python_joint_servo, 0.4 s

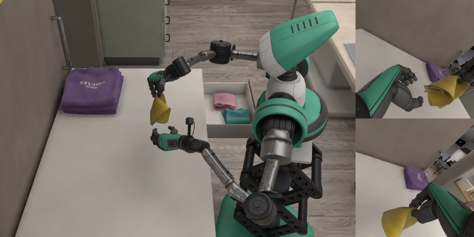R joints 93 6 -71 84 39 -107 81, 561 43 1078, 9 -4 -100, 94 -34 10, 2, tips 6 34 124, 21 48 125, 4 53 128, -13 48 122, -28 49 109. L joints 2 65 -12 134 20 -33 124, 494 159 993, 44 -83 -35, -86 -50 8, 45, tips 15 -17 124, 21 -77 125, 4 -76 125, -12 -77 121, -27 -79 110. Torso joints 252. Base. Camera 134 1310 2139, 19 -72 -67, -97 -26 1
right.servo_j([1.626, 0.111, -1.238, 1.465, 0.689, -1.872, 1.422])
right.gripper.move(0.002)
right.move_thumb(0.006, 0.034, 0.124)
right.move_index(0.021, 0.048, 0.125)
right.move_middle(0.004, 0.053, 0.128)
right.move_ring(-0.013, 0.048, 0.122)
right.move_little(-0.028, 0.049, 0.109)
left.servo_j([0.033, 1.128, -0.216, 2.339, 0.343, -0.572, 2.165])
left.gripper.move(0.045)
left.move_thumb(0.015, -0.017, 0.124)
left.move_index(0.021, -0.077, 0.125)
left.move_middle(0.004, -0.076, 0.125)
left.move_ring(-0.012, -0.077, 0.121)
left.move_little(-0.027, -0.079, 0.110)
torso.move(0.252)
base.move(0.000, 0.000, 0.000)

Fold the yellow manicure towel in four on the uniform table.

right.gripper.move(0.000)
right.move_thumb(0.021, 0.078, 0.101)
right.move_index(0.018, 0.026, 0.113)
right.move_middle(0.006, 0.035, 0.118)
right.move_ring(-0.011, 0.042, 0.119)
left.servo_j([0.019, 0.880, -0.287, 2.428, 0.048, -0.817, 2.189])
left.move_thumb(0.015, -0.016, 0.124)
left.move_index(0.021, -0.076, 0.125)
